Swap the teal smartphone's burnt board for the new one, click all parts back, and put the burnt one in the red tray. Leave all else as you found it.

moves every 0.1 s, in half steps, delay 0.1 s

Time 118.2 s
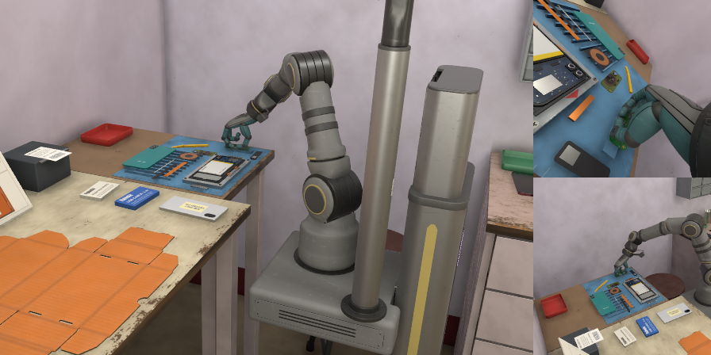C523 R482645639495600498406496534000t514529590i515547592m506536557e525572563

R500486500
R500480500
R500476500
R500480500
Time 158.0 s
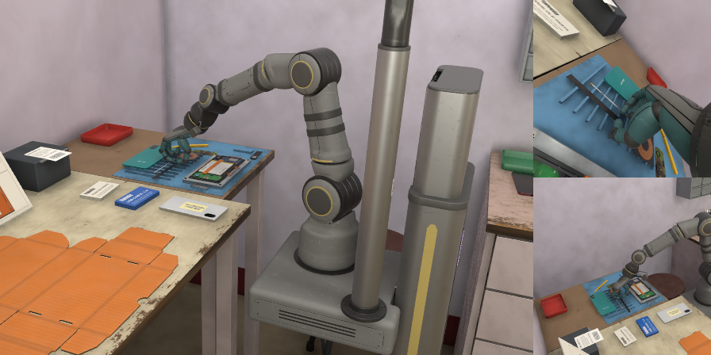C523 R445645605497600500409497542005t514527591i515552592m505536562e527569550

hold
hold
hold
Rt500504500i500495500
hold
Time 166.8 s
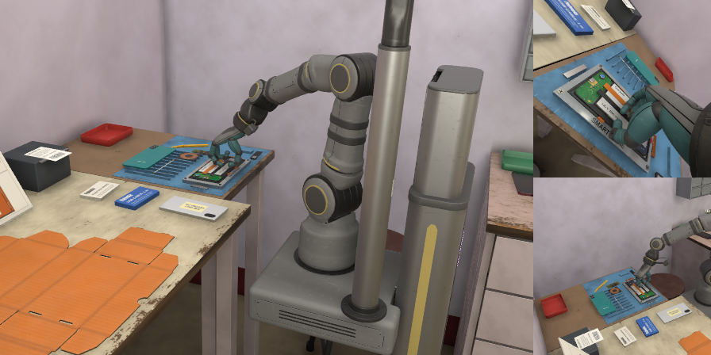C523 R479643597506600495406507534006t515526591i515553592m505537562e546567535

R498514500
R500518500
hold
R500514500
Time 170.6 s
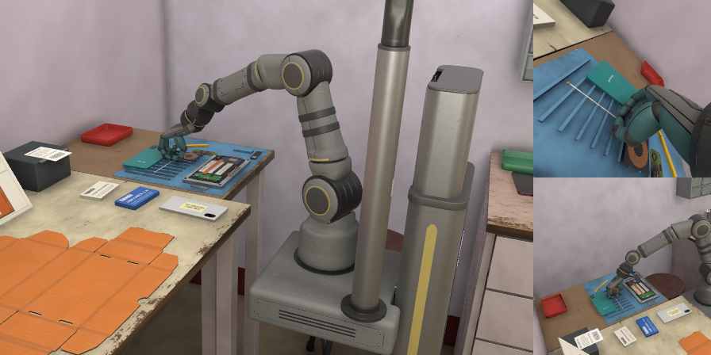C523 R442645612496600498412497548000t515531591i516548592m505537562e523570555

R500502502
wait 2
Rt499505500i500495500
hold
Rt500504500
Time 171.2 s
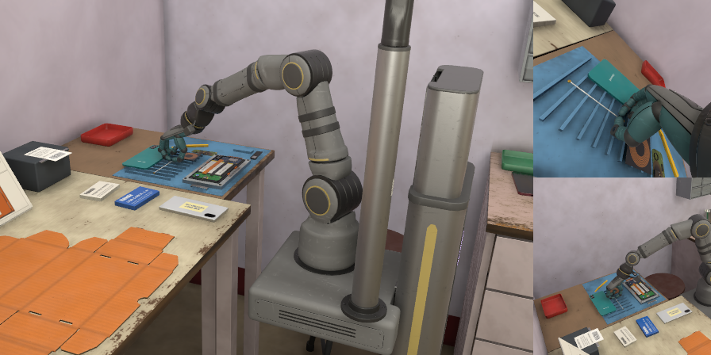C523 R442646612496600499412497548000t515532590i516547592m505537562e523570555

Rt500500499i500499499
Rt501503498i501496498m500500499
Rt501505497i501494497m500500497
hold
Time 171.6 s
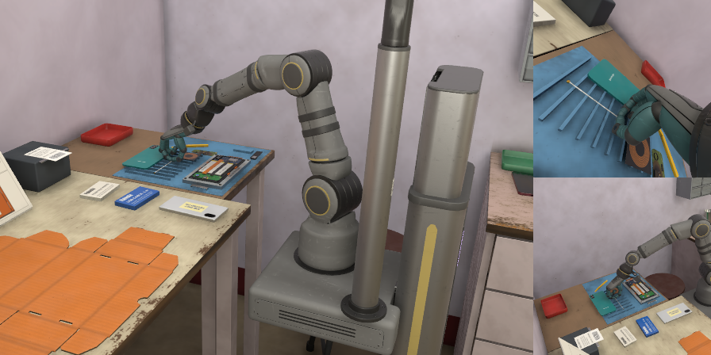C523 R442646612496600499412497548000t514534590i516544592m505537562e523570555

Rm500500497
Rm500500497
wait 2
Rm500500497
R500500500
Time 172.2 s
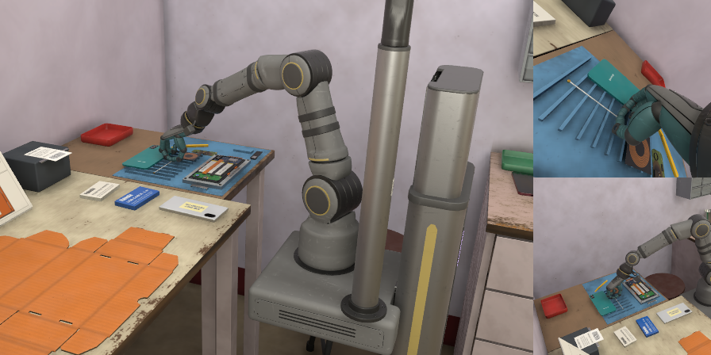C523 R442646612496600499412497548000t514534590i516544592m506537557e523570555

R500498500
R500496500m500500498
R500492500
R500488500
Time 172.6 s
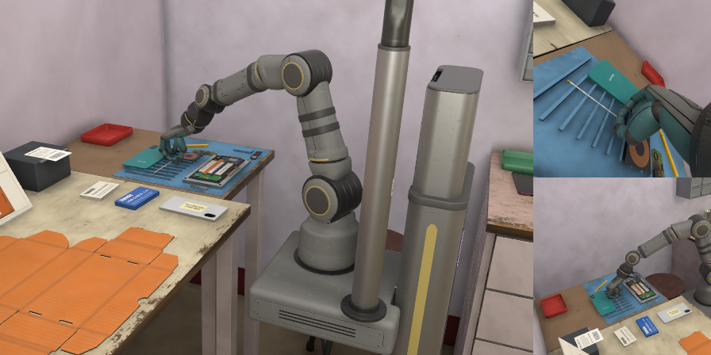C523 R442646612496600498412497548000t514534590i516544592m506537554e523570555

R500480502
R500476502
R500480500
R500488500
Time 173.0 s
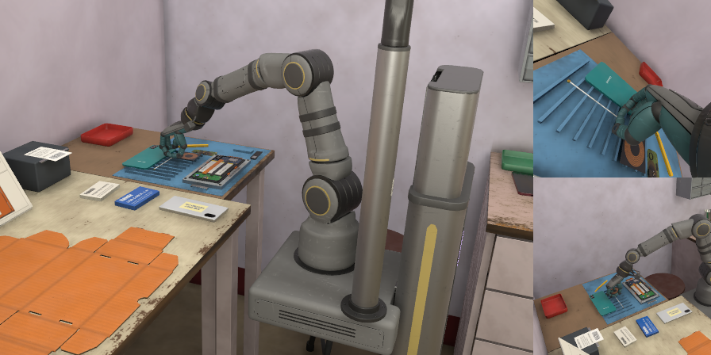C523 R442643613496600499412497548000t514534591i516544592m506537553e523570554

hold
hold
hold
R504486499
R512472499
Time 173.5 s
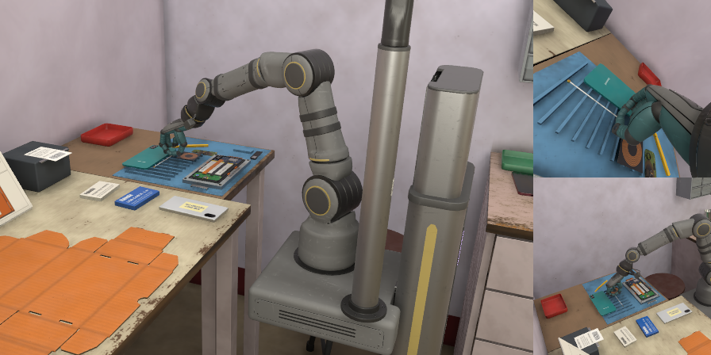C523 R443642612496600498412497548000t514534591i516544592m506537553e524570554

R539470493
R567478489
R593490485500498500500
R605496483
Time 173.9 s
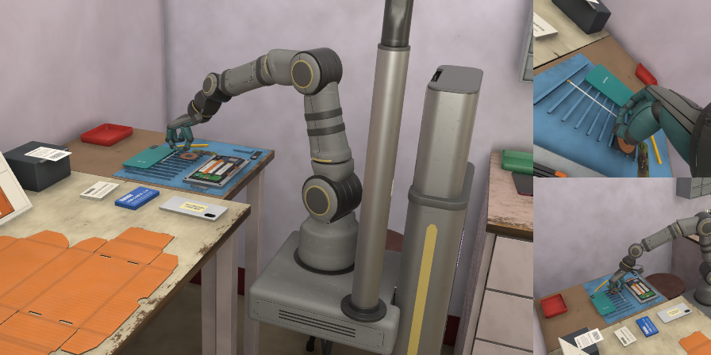C523 R449638611496600499412497548000t514534591i516544592m506537553e527569551

R609498482
R609498482
R609498482
R607498484500498498500
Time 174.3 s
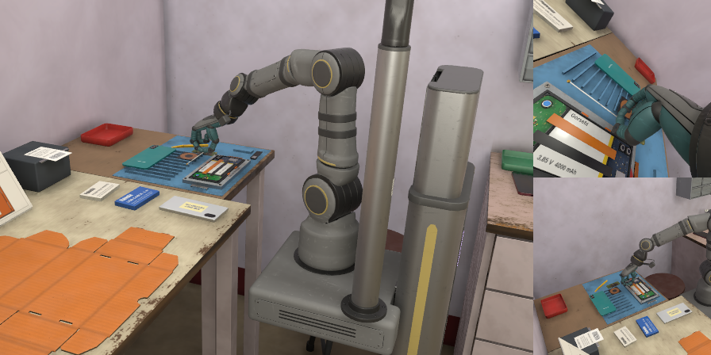C523 R463638609496600499412497547000t514534591i516544592m506537553e537566543

R601502484
R589508486
R563518490
R538524494
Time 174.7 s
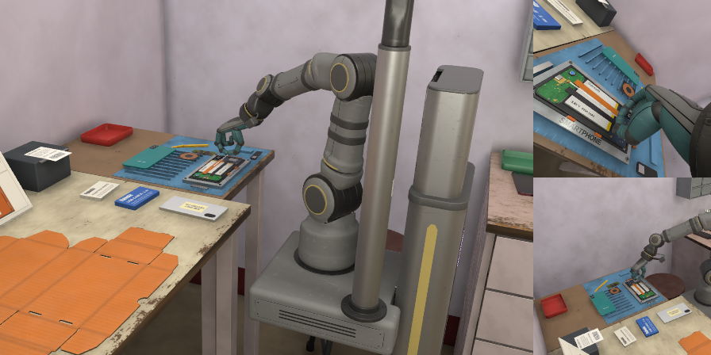C523 R481638606496600499411497546000t514534591i516544592m506537553e546567535

R516522498
hold
hold
hold
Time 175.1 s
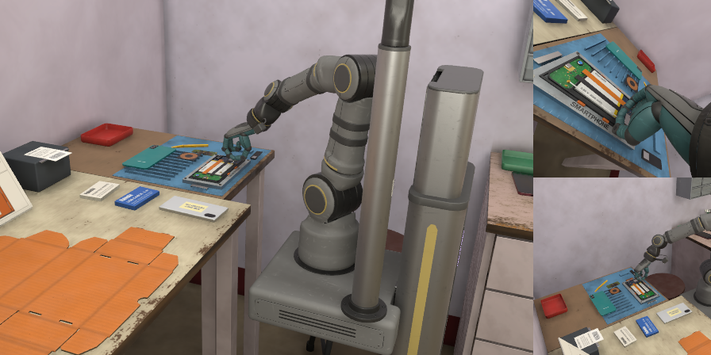C523 R484641605496600499411497546000t514534591i516544592m506537553e548567534

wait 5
R498508500
R496514501500502500500
R496516501
R498512500
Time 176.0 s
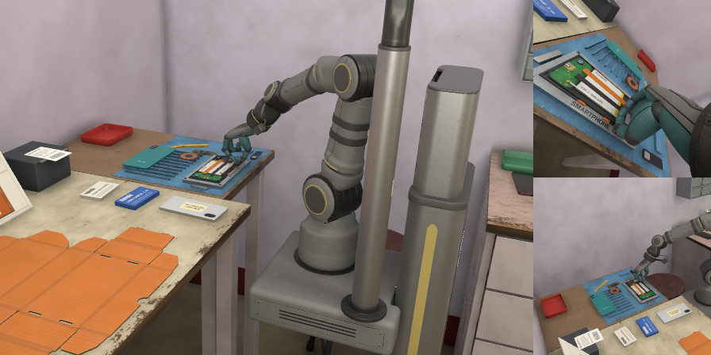C523 R484642606496600499411497546000t514534591i516544592m506537553e547567534

R498508500
hold
hold
hold
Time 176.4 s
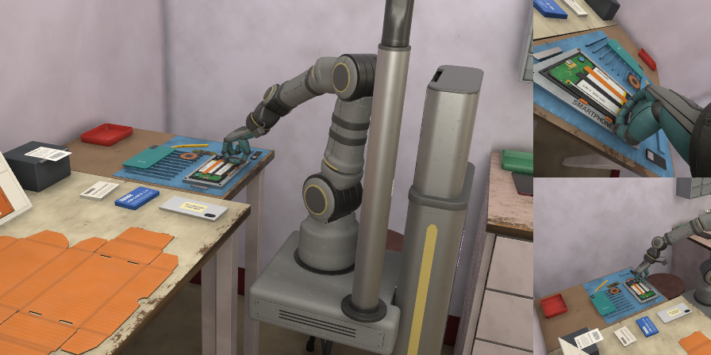C523 R484643606496600499412497547000t514534591i516544592m506537553e547567535

Rt501504498i501496498m500501499
Rt500502499i500499499m500501500
Rt500499500i500501500m500499500
Rt500498500m500499501
Rt500497500i499504500m500500503
Rm500500505
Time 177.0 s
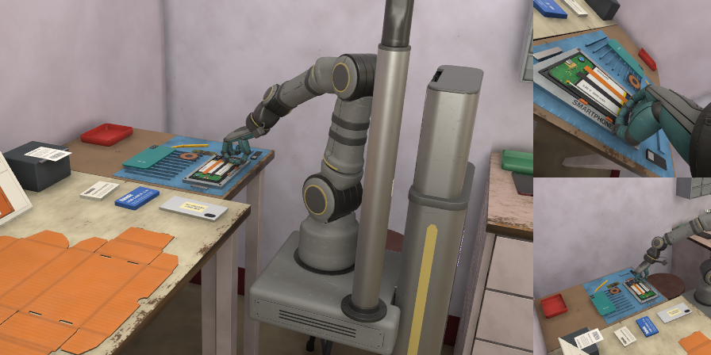C523 R484644606496600499412497547000t514532591i516544592m506537554e547567535

Rm500500505
Ri500502500m500499503
Rm500500502
hold
hold
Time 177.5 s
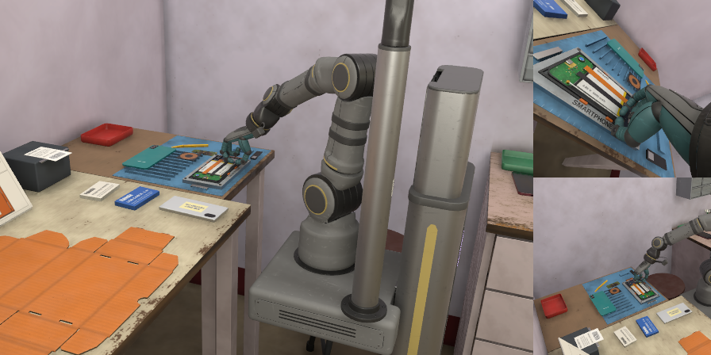C523 R484644606496600499412497547000t514531590i515549592m506537559e547567535

R500494502i500499500
R500490502
hold
Rm500500502
hold
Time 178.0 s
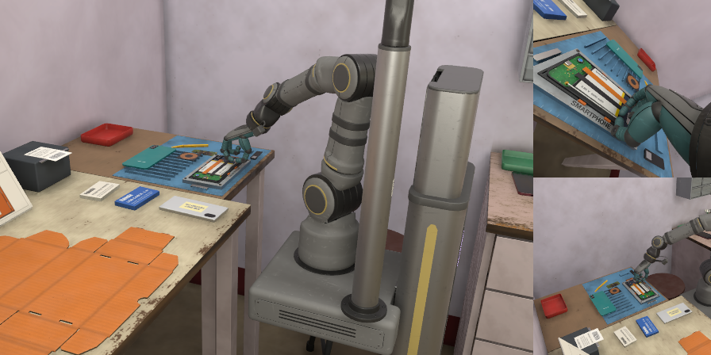C523 R484642606496600499412497547000t514531590i515548592m506537560e547567534

hold
Rm499500501
hold
Rm500500501
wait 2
R496500491500496500500t500505500i500495500
R491500479500492502500
R485500462500484502500i501495500
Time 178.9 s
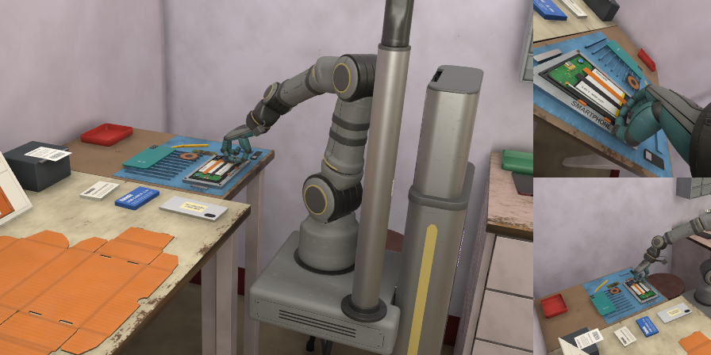C523 R484642605496600499411497546000t514533591i516546592m506536562e547567534

R483500451501480504500t500500499i500499499
R483500451501480504500t501501499i501498499m500500499
R485502458499482504500t501502499m500500498
R490502475i500498499
